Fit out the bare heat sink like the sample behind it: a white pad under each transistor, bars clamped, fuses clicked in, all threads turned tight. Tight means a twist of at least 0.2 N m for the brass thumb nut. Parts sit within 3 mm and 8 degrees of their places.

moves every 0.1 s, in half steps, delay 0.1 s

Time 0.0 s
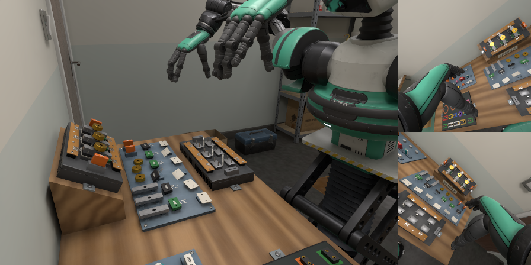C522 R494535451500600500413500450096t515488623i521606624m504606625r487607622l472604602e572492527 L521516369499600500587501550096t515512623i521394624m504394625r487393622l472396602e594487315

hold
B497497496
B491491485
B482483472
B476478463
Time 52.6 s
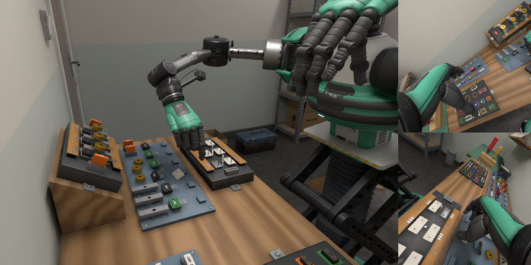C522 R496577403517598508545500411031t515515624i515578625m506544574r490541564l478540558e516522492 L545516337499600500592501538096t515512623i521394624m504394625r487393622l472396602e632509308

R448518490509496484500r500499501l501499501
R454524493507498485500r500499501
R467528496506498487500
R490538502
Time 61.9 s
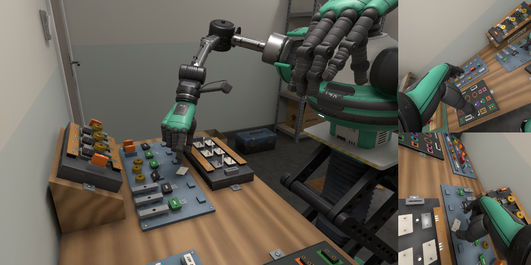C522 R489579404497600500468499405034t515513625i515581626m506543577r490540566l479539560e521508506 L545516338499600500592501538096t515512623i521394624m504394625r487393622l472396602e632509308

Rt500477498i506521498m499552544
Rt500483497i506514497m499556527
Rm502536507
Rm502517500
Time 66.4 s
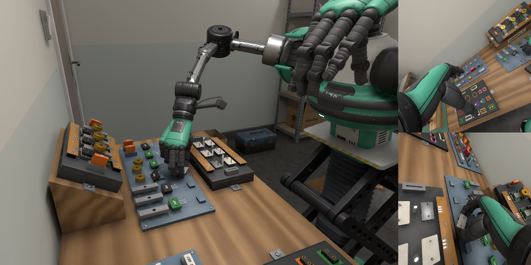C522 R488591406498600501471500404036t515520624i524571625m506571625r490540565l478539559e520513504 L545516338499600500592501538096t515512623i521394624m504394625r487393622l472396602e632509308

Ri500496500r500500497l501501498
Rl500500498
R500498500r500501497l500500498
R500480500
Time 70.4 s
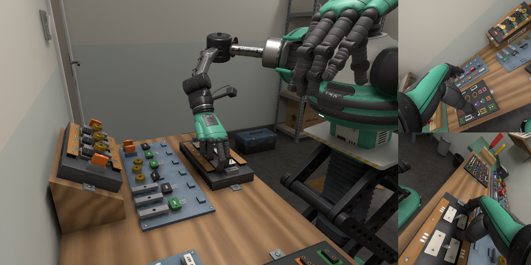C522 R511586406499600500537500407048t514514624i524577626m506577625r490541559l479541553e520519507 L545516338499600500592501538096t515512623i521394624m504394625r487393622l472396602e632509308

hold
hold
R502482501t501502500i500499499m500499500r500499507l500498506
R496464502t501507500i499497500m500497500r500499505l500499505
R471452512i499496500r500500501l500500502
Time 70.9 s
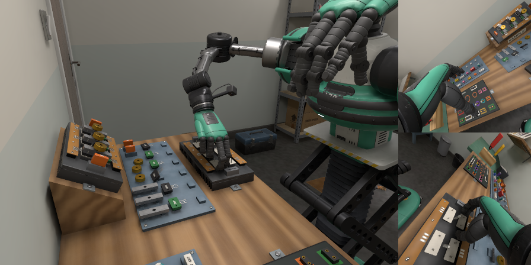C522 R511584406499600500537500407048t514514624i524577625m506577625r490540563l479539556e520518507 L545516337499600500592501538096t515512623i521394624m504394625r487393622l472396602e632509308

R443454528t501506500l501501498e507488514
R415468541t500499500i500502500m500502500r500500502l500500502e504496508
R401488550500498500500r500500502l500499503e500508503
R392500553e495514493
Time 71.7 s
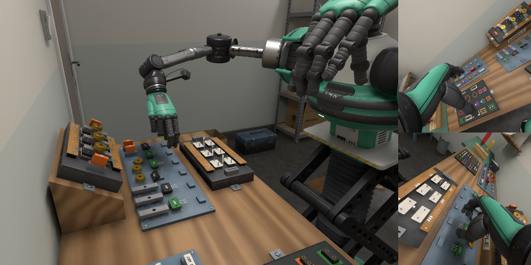C522 R473576424500600500538499408044t515517624i523577626m506577625r490540566l478539560e519520505 L545516338499600500592501538096t515512623i521394624m504394625r487393622l472396602e632509308

R418518541
R447534526
R474546512
R493540505
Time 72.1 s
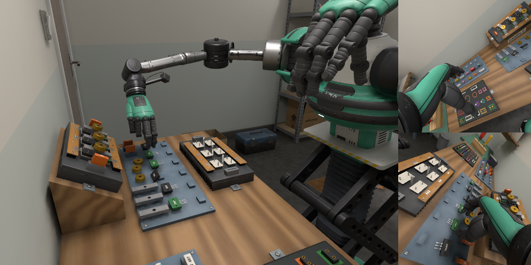C522 R461582430501600500538499408044t515517624i523577626m506577625r490540566l478539560e517523498 L545516338499600500592501538096t515512623i521394624m504394625r487393622l472396602e632509307

R500524500
R501510498
hold
R500500500500498500500
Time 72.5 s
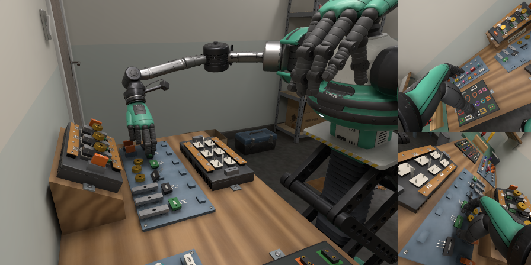C522 R461586430500600500538500407044t515517624i523577626m506577625r490540566l478539560e517526497 L545516338499600500592501538096t515512623i521394624m504394625r487393622l472396602e632509308

hold
R500498500500500500500
R500498500
hold
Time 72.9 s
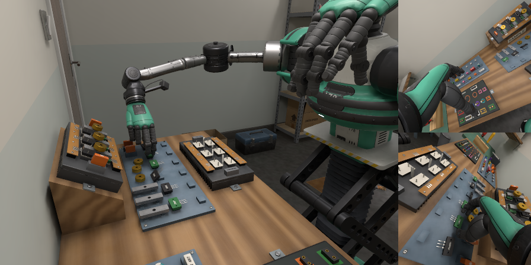C522 R461586430500600500539500408044t515517624i523577626m506577625r490540566l478539560e517526497 L545516337499600500592501538096t515512623i521394624m504394625r487393622l472396602e632509308

hold
R502506501
R502514501
R500518500
R501516498
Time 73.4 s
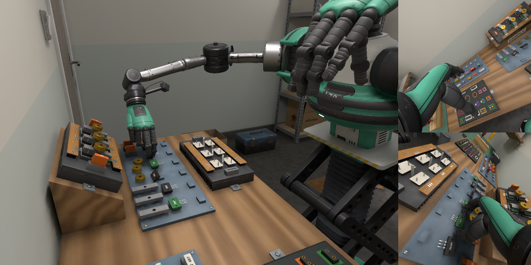C522 R461588430500600500538500408044t515517624i523577626m506577625r490540566l478539560e517527497 L545516338499600500592501538096t515512623i521394624m504394625r487393622l472396602e632509308

R501512498
R502508501t500503500i500497500m500497500
Rt500505500i500495500m500495500
Ri500495500
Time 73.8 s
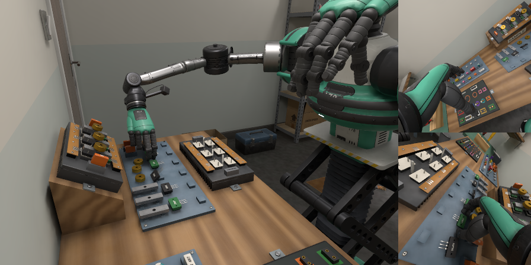C522 R461591430500600500538500408042t515518624i523575626m506575625r490540566l478539560e517528497 L545516337499600500592501538096t515512623i521394624m504394625r487393622l472396602e632509308

R500500500t500504500i500495500m500495500
Rt500504500i500496500m500495500
Rt500501500i500499500m500499500
Rt500505499i500498499m500499499r500500499l501500499
Rt501510498i500496499m500497499r500500497l501500497
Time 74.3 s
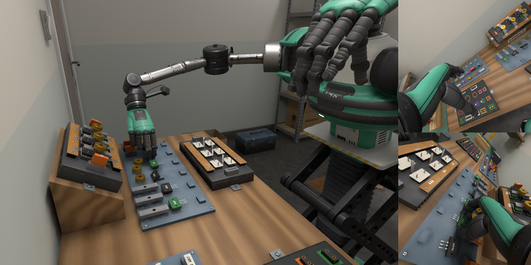C522 R461591430500600500538500408034t515521625i523570626m506570626r490540566l478539560e517528497 L545516337499600500592501538096t515512623i521394624m504394625r487393622l472396602e632509308

Rt501511498i500495499m500496499
Rt501512498i500494499m500494499r500500497l501500497
Ri499493499m500494498r500500497l501500497
hold
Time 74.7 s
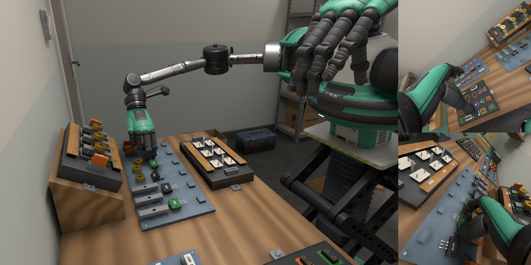C522 R461591430500600500538500408032t515523624i524570625m507571625r491540563l479539557e517528497 L545516338499600500592501538096t515512623i521394624m504394625r487393622l472396602e632509308

Rr499500497l500500498
R500496500r499500497l500500498
R500480500e499484502
R504460501r500501497l500501498
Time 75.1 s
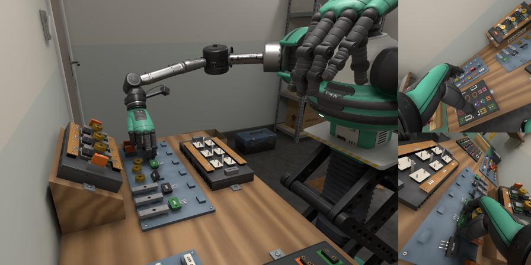C522 R461591430500600500538500408032t515523624i523570626m507570625r490540560l479539554e517528497 L545516338499600500592501538096t515512623i521394624m504394625r487393622l472396602e632509307

R525436505
R549424510
R581444519
R610478525r500501499l500501499e542482596
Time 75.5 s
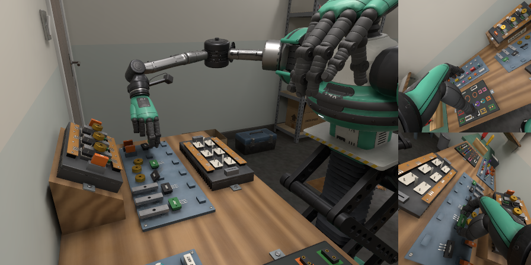C522 R466579431500600500538500408032t515523624i523570626m507570625r490541557l479540552e518522504 L545516337499600500592501538096t515512623i521394624m504394625r487393622l472396602e632509308

R623498528e549488594
R624500526
R618500524r499502499l500501500
R607502522
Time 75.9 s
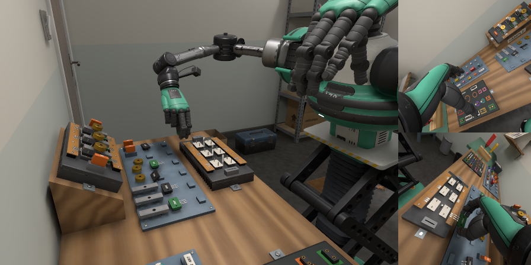C522 R489576437499600500538501408032t515523624i523570626m507570625r490541556l478541551e528520523 L545516338499600500592501538096t515512623i521394624m504394625r487393622l472396602e632509308

R582512517
R555522512
R529524506
R509522502
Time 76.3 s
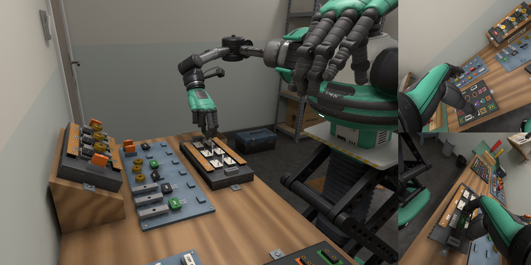C522 R507578440499600500538500408032t515523624i523570626m507570625r489543556l478542551e537522534 L545516338499600500592501538096t515512623i521394624m504394625r487393622l472396602e632509307

R502514501
hold
hold
hold
hold
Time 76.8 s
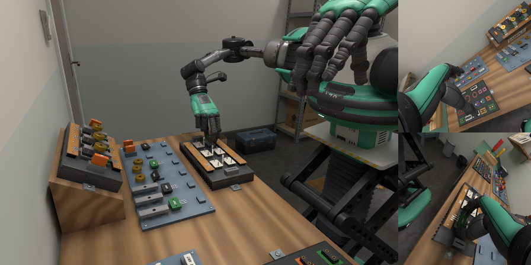C522 R508582441499600500538500408032t515523624i523570626m507570625r489543556l478542551e537523534 L545516338499600500592501538096t515512623i521394624m504394625r487393622l472396602e632509308

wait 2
R498502499
R500504497500502500500
R500506497
R500506497
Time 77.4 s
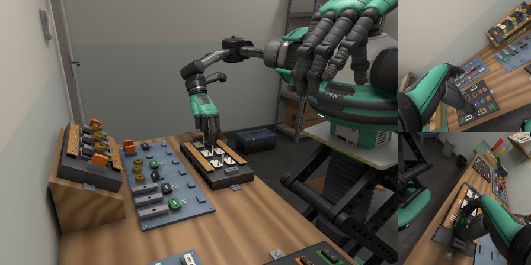C522 R508582440500600500538500407032t515523624i523570626m507570625r489543556l478542551e537523534 L545516338499600500592501538096t515512623i521394624m504394625r487393622l472396602e632509308

R498506499
R500508500
R502510501
R500510500
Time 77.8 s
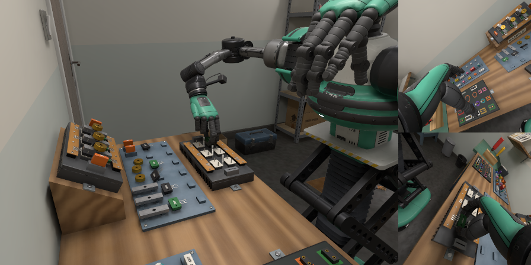C522 R508584440500600500538500407032t515523624i523570626m507570625r489543556l478542551e537523534 L545516338499600500592501538096t515512623i521394624m504394625r487393622l472396602e632509308

R500506500
R500504500t501509498i500496499m499497499
Rt500503500i500499500m500499500
Rt500499500i500501500m500501500
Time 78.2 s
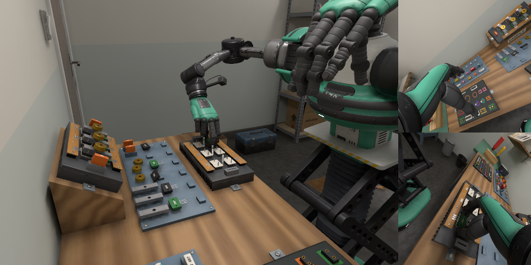C522 R508585440500600500538500407032t515523624i524570626m506570625r489543556l478542551e537524534 L545516338499600500592501538096t515512623i521394624m504394625r487393622l472396602e632509308

Rt500499500i500501500m500501500
Rt500498500i500502500m500502500
Rt500498500i500503500m500503500
Rt500495500i500506500m500506500r500499501l500499501
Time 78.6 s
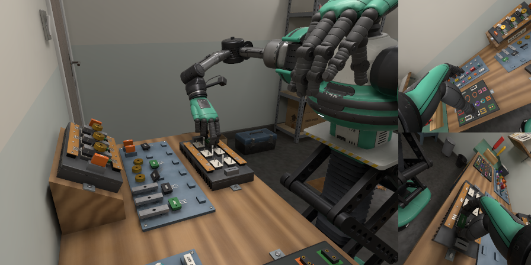C522 R508585440500600500538500407037t515520625i524572626m506572625r489543556l478542551e537524534 L545516337499600500592501538096t515512623i521394624m504394625r487393622l472396602e632509308

Rr500499502l500500503
Rt500498500i500503500m500502500r500498506l501498505
Rr500499504l501499503
Rr500499507l501498505
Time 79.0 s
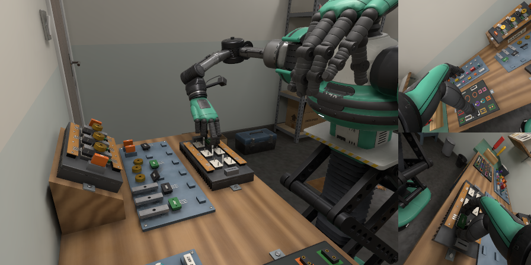C522 R508585440500600500538500407046t515516625i524577626m506577625r490541560l478540555e537524534 L545516338499600500592501538096t515512623i521394624m504394625r487393622l472396602e632509308

hold
Rr500499503
Rr500500502l500500502
hold
R500496500
R500480500
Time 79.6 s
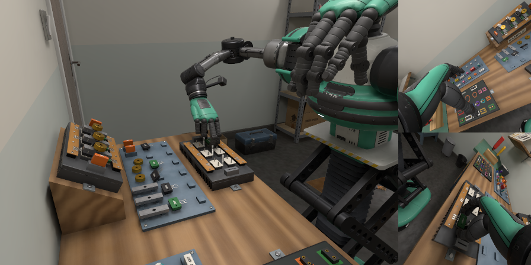C522 R508585440500600500538500407045t515517625i524577626m506576625r490540566l478539560e537524534 L545516338499600500592501538096t515512623i521394624m504394625r487393622l472396602e632509308

R495464496e498484499
R467458480
R434462460
R409476444
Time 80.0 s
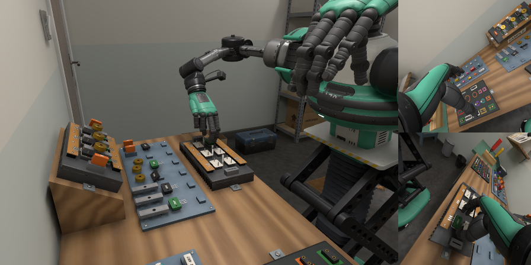C522 R505579439499600500538500407045t515517625i524577626m506576625r490540566l478539560e535521532 L545516338499600500592501538096t515512623i521394624m504394625r487393622l472396602e632509307

R398492438
R395500435e442494401
R395502435e450498395
R401506440e457506390
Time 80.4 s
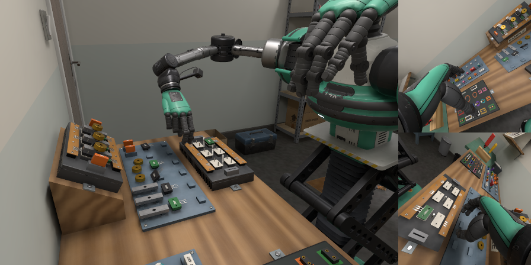C522 R482576424501600500538500407045t515517625i524577626m506576625r490540566l478539560e520519508 L545516338499600500592501538096t515512623i521394624m504394625r487393622l472396602e632509307

R413516448e469516398
R442532467e483522428
R472548484e493524462
R491542498
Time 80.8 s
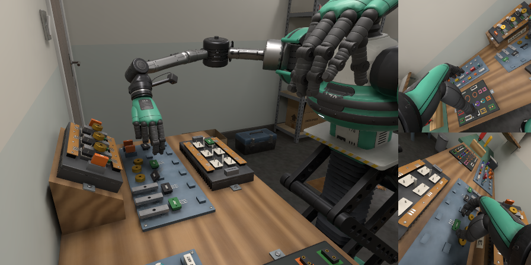C522 R468580415501600500538500407045t515517625i524577626m506576625r490540566l478539560e516522493 L545516337499600500592501538096t515512623i521394624m504394625r487393622l472396602e632509308

R499530502
R500512500
hold
hold
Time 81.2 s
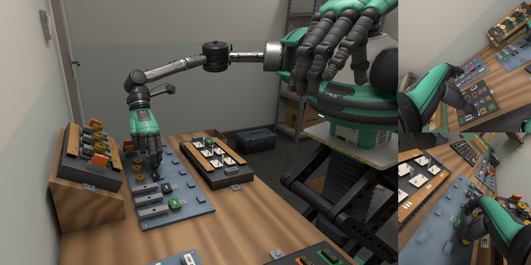C522 R467586415500600500538500407045t515517625i524577626m506576625r490540566l478539560e516525491 L545516338499600500592501538096t515512623i521394624m504394625r487393622l472396602e632509308

hold
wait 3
R500498503
hold
hold
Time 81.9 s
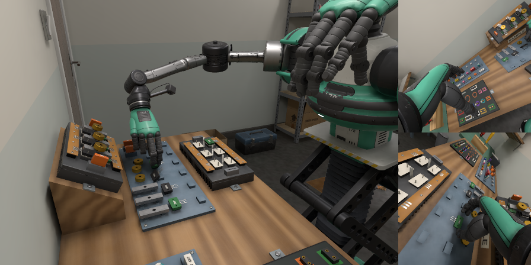C522 R467586415500600500538500407045t515517625i524577626m506576625r490540566l478539560e516525492 L545516337499600500592501538096t515512623i521394624m504394625r487393622l472396602e632509307

hold
R500506500500498500500
R500514500
R503518500500498500500
R503518500
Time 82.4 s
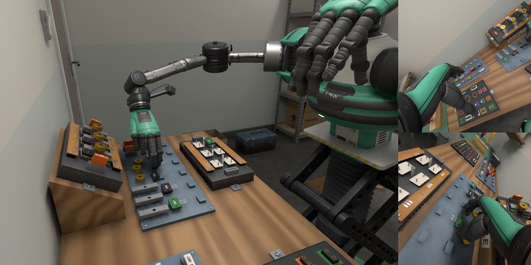C522 R467587415500600500538500408045t515517625i524577626m506576625r490540566l478539560e515526491 L545516338499600500592501538096t515512623i521394624m504394625r487393622l472396602e632509307

R500514500
R500508500t500503500i500496500m500498500
Rt500505500i500494500m500495500
Rt500505500i500494500
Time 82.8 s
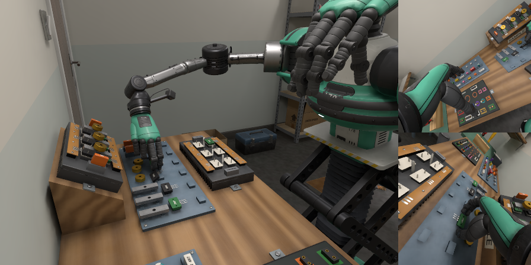C522 R467590415500600500539500408044t515517625i524576626m506576625r490540566l478539560e515527491 L545516338499600500592501538096t515512623i521394624m504394625r487393622l472396602e632509308

Rt500505500i500494500m500495501
R500500500t500505500m500496501
Rt500502499i500498499m500500499
Rt500507499i499497499m500498499r500500498l501500498
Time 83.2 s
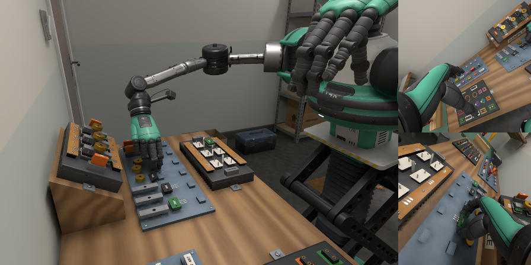C522 R467591415500600500539500408034t515522625i524570626m507570626r490540566l478539560e515528491 L545516338499600500592501538096t515512623i521394624m504394625r487393622l472396602e632509307

Rt501511497i499495498m500496498r500500497
Rt501512498i499494499l501501497
Ri500493499m500494499r500500497
Rt501511498r500500497l501500497
Rl500500498
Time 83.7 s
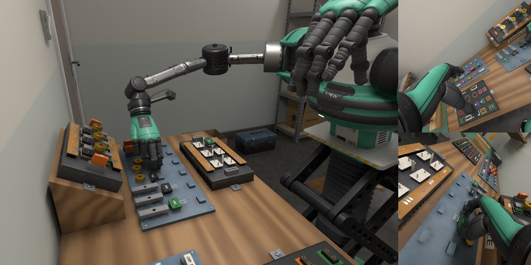C522 R467591415500600500539500408032t515523624i524570625m507571625r490541563l479540557e515528491 L545516338499600500592501538096t515512623i521394624m504394625r487393622l472396602e632509307

Rm499495498r500500497l500500498
R500496500l500500498
R502480501
R504460501r500501497l500501498
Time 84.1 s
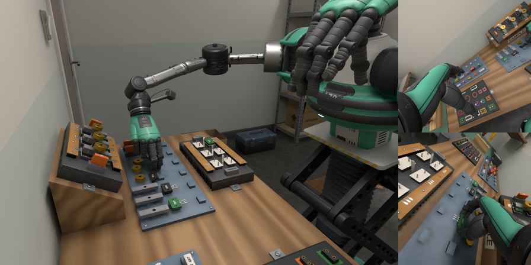C522 R467591415500600500539500408032t515523624i524569626m506570625r490540560l479540554e515528491 L545516338499600500592501538096t515512623i521394624m504394625r487393622l472396602e632509307

R522436505e507466532
R548424512e513456556
R583444520500502500500r500501499l500501499e521462578
R610476525e530478591
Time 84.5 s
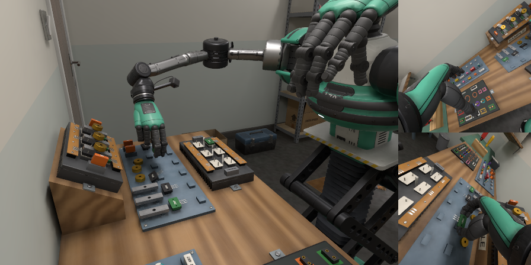C522 R472579416499600500539500408032t515523624i524569626m506570625r490541557l478541552e517521497 L545516337499600500592501538096t515512623i521394624m504394625r487393622l472396602e632509307

R623496528500504497500e536492591
R624502526500504497500r500501499e540496583
R616500524e539496569
R607502522500502500500e538498561
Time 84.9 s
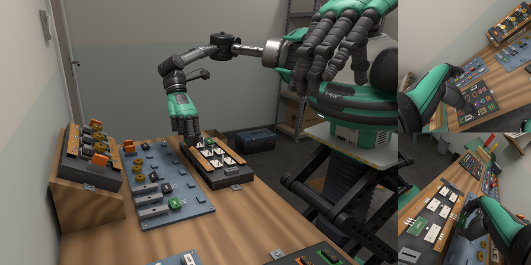C522 R495576421499600500536500407032t515523624i524569626m506570625r490542557l478542551e524518516 L545516338499600500592501538096t515512623i521394624m504394625r487393622l472396602e632509308

R584510518e529500543
R558520512500502497500
R529522506
R509522502
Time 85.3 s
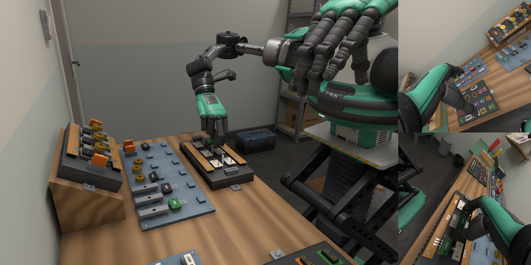C522 R513578425498600500535500406032t515523624i524569626m506570625r490543556l478542551e530518525 L545516338499600500592501538096t515512623i521394624m504394625r487393622l472396602e632509308

R500514500
hold
hold
hold
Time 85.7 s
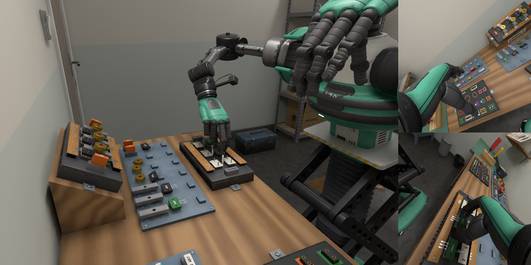C522 R514581426500600500535500406032t515523624i524569626m506570625r490543556l478542551e530519526 L545516337499600500592501538096t515512623i521394624m504394625r487393622l472396602e632509308

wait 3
R500502500500498500500
R500504497
R500504497500498500500
R500506497
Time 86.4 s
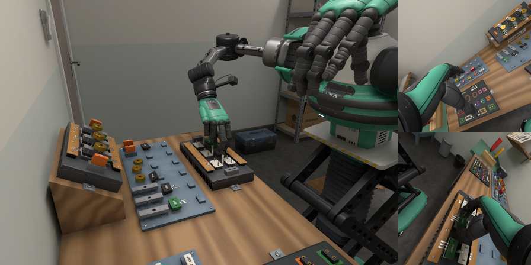C522 R514582425500600500536500407032t515523624i524569626m506570625r490543556l478542551e530519525 L545516338499600500592501538096t515512623i521394624m504394625r487393622l472396602e632509308

R500508500
R500510500
R500508500
R500508500
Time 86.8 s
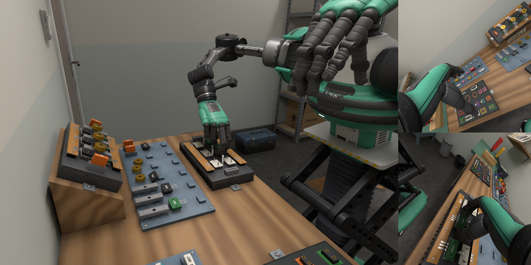C522 R514584425500600500536500407032t515523624i524569626m506570625r490543556l478542551e529520525 L545516338499600500592501538096t515512623i521394624m504394625r487393622l472396602e632509308

R502506501
R502504501t502509498i499495499m500497499
Rt501503500i500498500m500499500
Rt500499500i500501500m500501500
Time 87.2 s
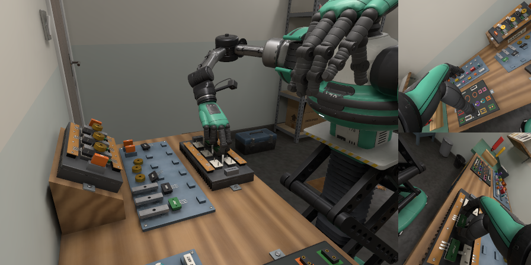C522 R514585425500600500536500407032t515523624i524569626m506570625r490543556l478542551e529520525 L545516337499600500592501538096t515512623i521394624m504394625r487393622l472396602e632509308

Ri500501500m500501500
Rt500498500i500502500m500502500
Rt500498500i500503500m500503500
Rt500495500i500507500m500506500r500499501l500499501
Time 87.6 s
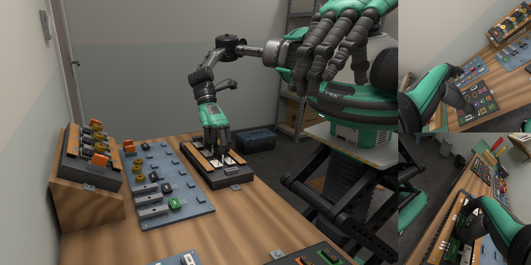C522 R514585425500600500536500407036t515521625i524571626m506572625r490543556l478542551e529520525 L545516338499600500592501538096t515512623i521394624m504394625r487393622l472396602e632509308

Rt500496500i500505500m500504500r500497503l500500503
Rt500498500r500498506l501498505
Rr500499504l501499503
Rr500500503l501498504
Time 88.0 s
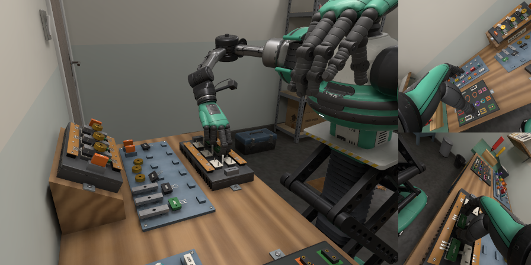C522 R514585425500600500536500407045t515517625i524577626m506577625r490540559l478541554e529520525 L545516338499600500592501538096t515512623i521394624m504394625r487393622l472396602e632509308

Rr500500502
Rr500500502
Rr500500502l500500502
Rr500500502
R500496500r500500502
R500482500r500500502
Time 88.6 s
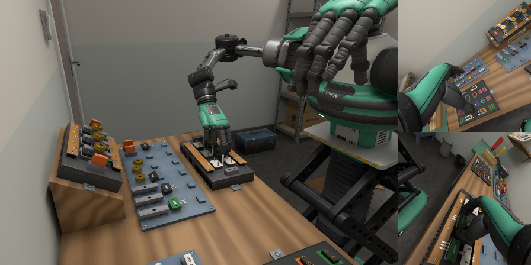C522 R514585425500600500536500407045t515517625i524577626m506577625r490540565l478539559e529520525 L545516338499600500592501538096t515512623i521394624m504394625r487393622l472396602e632509308

R496464502500506500500
R477458509500534500500
R455464517502564501500
R439478522502588501500e530486533
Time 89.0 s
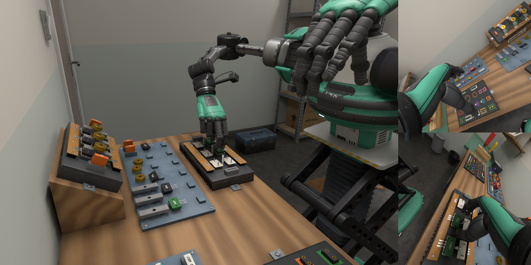C522 R511578426499600500521500402045t515517625i524577626m506577625r490540566l478539559e531519527 L545516337499600500592501538096t515512623i521394624m504394625r487393622l472396602e632509308

R431490526501600498500
R427498525500606500500
R427500525500608500500
R427500525502608501500
